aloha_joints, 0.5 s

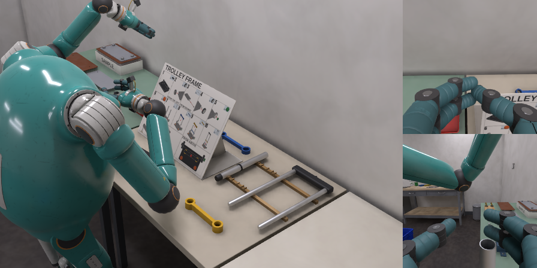R joints 30 16 -39 121 81 -45 51, 277 161 1043, -8 100 0, 100 8 2, 34, tips 0 -26 145, 12 25 147, -12 25 147. L joints 48 55 -2 119 51 -95 122, 543 298 1139, 77 -9 -63, -11 -99 1, 0, tips 0 10 143, 12 1 144, -12 1 144. Torso joints 486. Base. Camera -503 -1274 1823, 54 66 -52, 77 -64 -1
[0.844, 0.965, -0.039, 2.072, 0.882, -1.658, 2.130, 0.00, 0.000, 0.010, 0.143, 0.012, 0.001, 0.144, -0.012, 0.001, 0.144, 0.521, 0.276, -0.676, 2.114, 1.405, -0.794, 0.884, 0.27, 0.000, -0.026, 0.145, 0.012, 0.025, 0.147, -0.012, 0.025, 0.147, 0.486, 0.000, 0.000, 0.000]

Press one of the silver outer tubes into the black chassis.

[0.844, 0.965, -0.038, 2.072, 0.883, -1.658, 2.131, 0.00, 0.000, 0.014, 0.144, 0.012, -0.002, 0.146, -0.012, -0.002, 0.146, 0.490, 0.272, -0.705, 2.132, 1.376, -0.779, 0.878, 0.28, 0.000, -0.026, 0.145, 0.012, 0.025, 0.147, -0.012, 0.026, 0.146, 0.486, 0.000, 0.000, 0.000]
